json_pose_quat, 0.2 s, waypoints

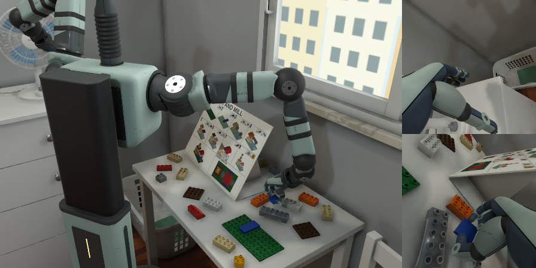R 246 -466 40, 2 3 -100, 58 81 3, 17, tips 14 19 91, 14 58 92, 5 38 53, -8 36 46. L 276 427 405, 0 0 -100, -100 0 0, 81, tips 13 10 103, 18 -89 104, 3 -90 105, -11 -90 102. Base. Camera -792 -671 792, 82 38 -43, 41 -91 -1
{"right": {"position": [0.246, -0.466, 0.040], "rotation": [0.005, 0.304, 0.952, 0.016], "gripper": 0.017, "thumb": [0.014, 0.019, 0.091], "index": [0.014, 0.058, 0.092], "middle": [0.005, 0.038, 0.053], "ring": [-0.008, 0.036, 0.046]}, "left": {"position": [0.276, 0.427, 0.405], "rotation": [0.000, 0.707, -0.707, -0.001], "gripper": 0.081, "thumb": [0.013, 0.010, 0.103], "index": [0.018, -0.089, 0.104], "middle": [0.003, -0.090, 0.105], "ring": [-0.011, -0.090, 0.102]}, "base": [0.000, 0.000, 0.000]}

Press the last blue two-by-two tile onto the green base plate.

{"right": {"position": [0.196, -0.445, 0.041], "rotation": [-0.009, 0.301, 0.954, 0.015], "gripper": 0.002, "thumb": [0.014, 0.025, 0.088], "index": [0.015, 0.050, 0.088]}}
